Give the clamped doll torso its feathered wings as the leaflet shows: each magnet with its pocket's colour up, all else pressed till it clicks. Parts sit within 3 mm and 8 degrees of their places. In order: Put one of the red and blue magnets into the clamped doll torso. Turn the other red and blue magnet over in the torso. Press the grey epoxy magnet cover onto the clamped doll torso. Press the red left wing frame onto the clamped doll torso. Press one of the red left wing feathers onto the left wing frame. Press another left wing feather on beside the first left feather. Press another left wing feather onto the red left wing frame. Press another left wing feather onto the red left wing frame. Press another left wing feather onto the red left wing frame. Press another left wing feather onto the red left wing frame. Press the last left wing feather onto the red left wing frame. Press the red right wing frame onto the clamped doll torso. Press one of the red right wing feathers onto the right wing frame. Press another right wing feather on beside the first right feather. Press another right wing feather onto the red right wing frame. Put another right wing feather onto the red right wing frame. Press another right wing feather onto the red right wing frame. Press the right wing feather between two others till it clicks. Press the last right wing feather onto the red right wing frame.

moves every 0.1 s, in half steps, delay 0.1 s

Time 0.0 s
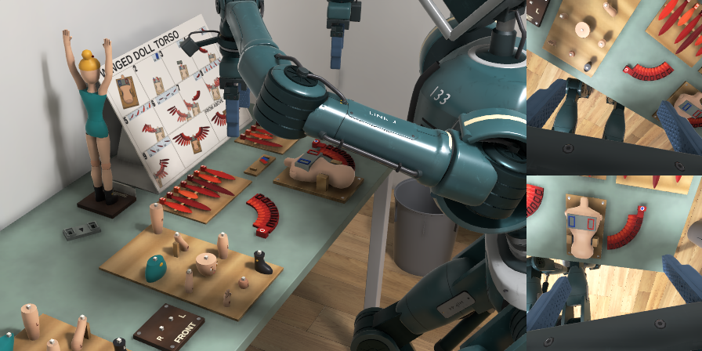C530 R542658653500600500513500599110e613615677 L491654567500600500512500599110e513612496

hold
B501498498
B503494494
B506489488
B510483482
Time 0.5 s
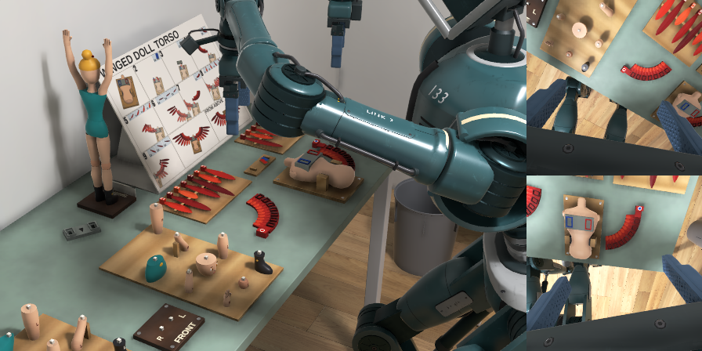C530 R543657655500600500514500599110e613615678 L491654570500600500513500599110e512612498

B513478477
B515474472
B516470468
B518467466
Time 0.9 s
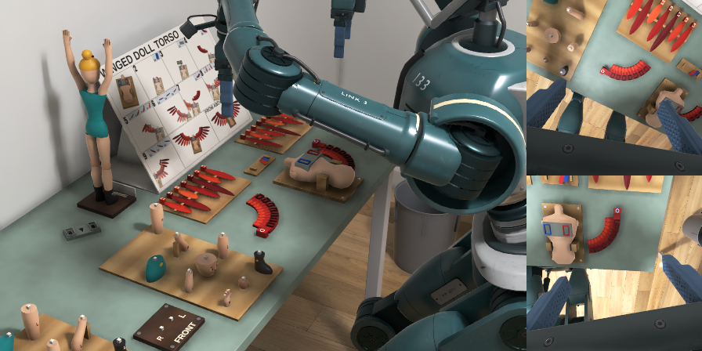C530 R547658671500600500522500598110e618615687 L489654590500600500521500598110e505612515

B519465464
B519464463
B519465463
B518466464
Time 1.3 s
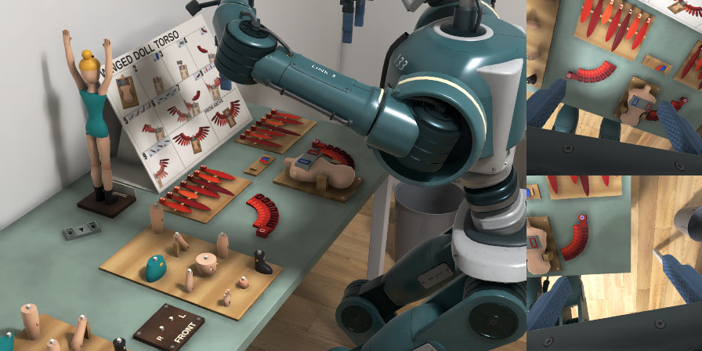C530 R555658691500600500531500595110e628615701 L488654616500600500530500595110e497612542

B517468466
B516470468
B514474472
B512478477
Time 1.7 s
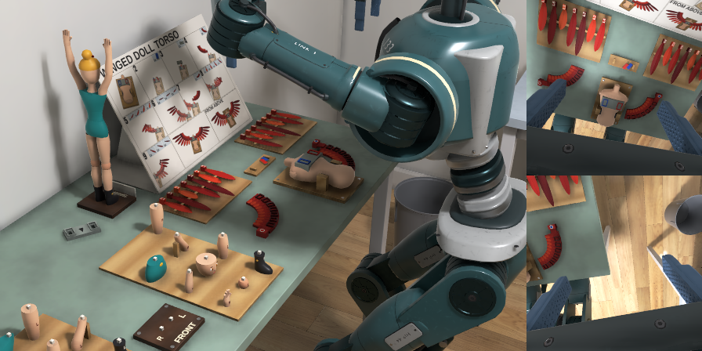C530 R566658713500600500542500591110e639615713 L492654647500600500541500591110e491612570

B510484483
B507489488
B503495494
hold
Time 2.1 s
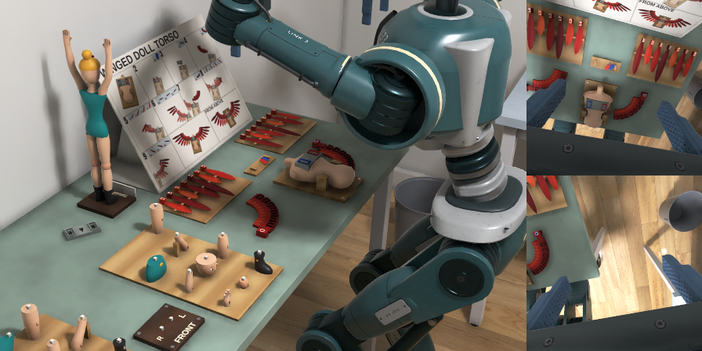C530 R571658722500600500547500588110e646615720 L494654659500600500546500589110e490612585

hold
hold
hold
hold
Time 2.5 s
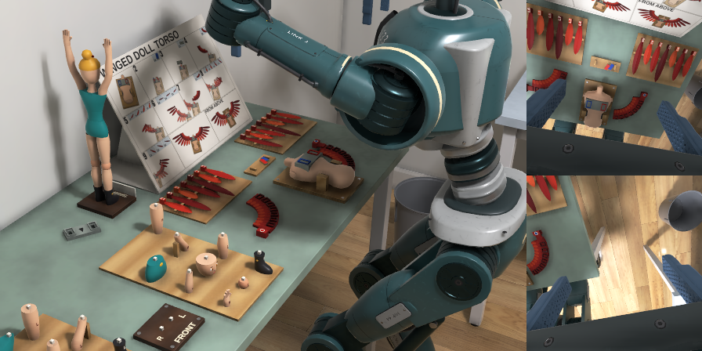C530 R571658722500600500547500588110e646615720 L494654659500600500546500589110e489612585

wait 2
R500504500500498500500
R500510500498494500500
R498518500494486503500
R496526499493478505500
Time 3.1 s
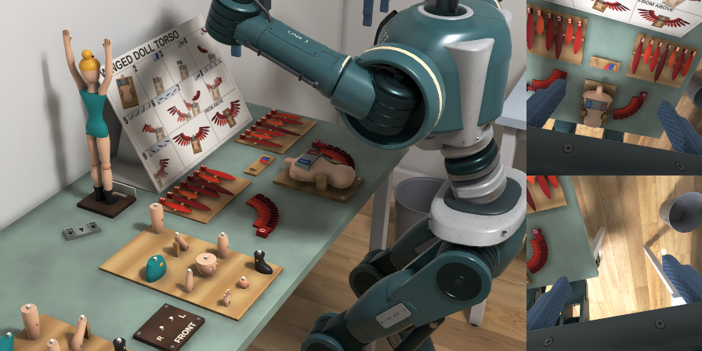C530 R572659722500600499543501590110e646616720 L494654659500600500546500589110e489612585

R493534495493472505500e500544512
R487540492491466505500e492550515
R480546485491458507500e484560518
R473552477491448509500e477564521
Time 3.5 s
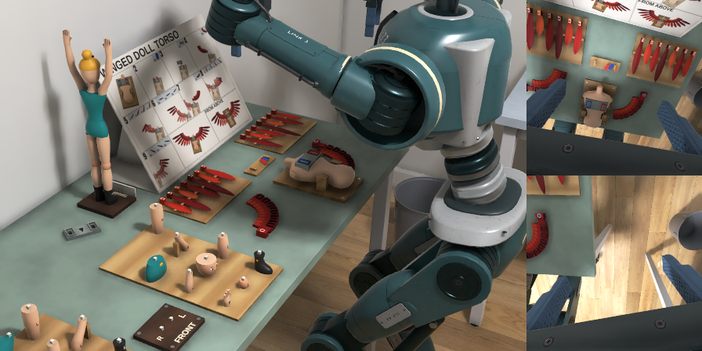C530 R569667720496600492521509597110e645625723 L494654659500600500546500589110e489612585

R463552469491440509500
R454550460493436509500e452562521 Le500502500
R449548452495430511500e440558520
R444540447500424512500e434546519
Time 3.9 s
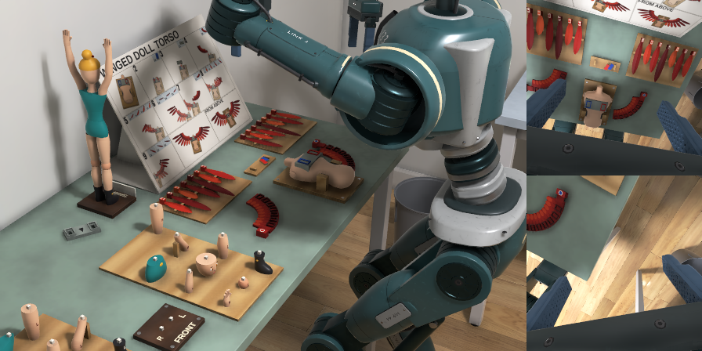C530 R560679712495599484473515595110e638640727 L494654659500600500546500589110e489612585

R446536443502422512500e427536516
R446528441506420511500e423524514
R450522442507422509500e421516511
R454518446511424509500e420506507
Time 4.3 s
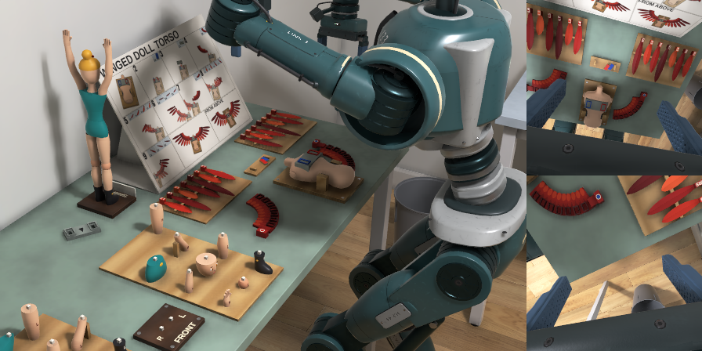C530 R548687700498599484422508562110e621649731 L494654659500600500546500589110e489612585

R459514451513430506500e422498502
R466510458513438504500e434492501
R473508465513444504500e445484499
R480506474512454502500e451482496
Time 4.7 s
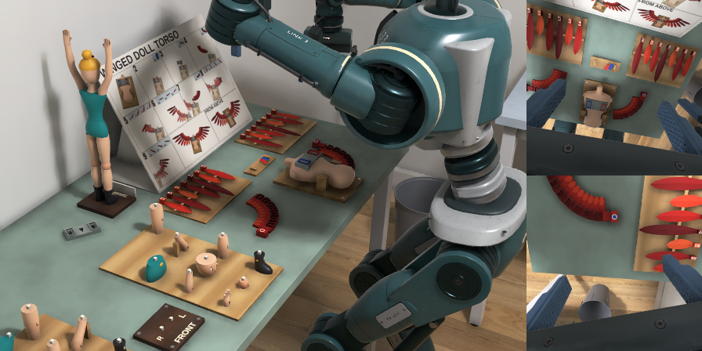C530 R539690689500600492401501515110e604649732 L494654659500600500546500589110e489612585

R485502482510466501500e463486497
R490502487508476501500e478490499
R495502493504486501500
hold
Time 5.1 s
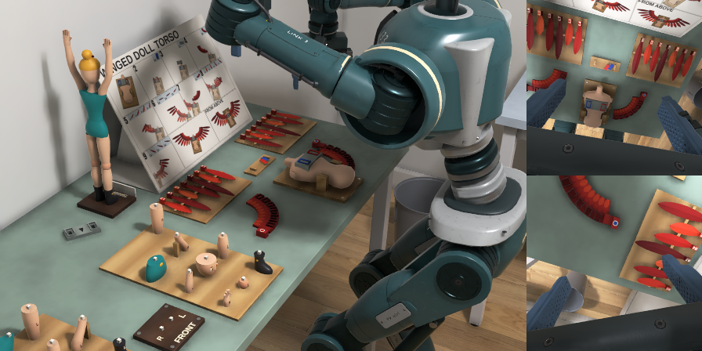C530 R537690686500600500400500491110e595645731 L494654659500600500546500589110e489612585

hold
R500500500500500500460 L500500500500500500460
R498502498500496500460 L503504496500496498460
R495504495500490500460 L505510489497492494460
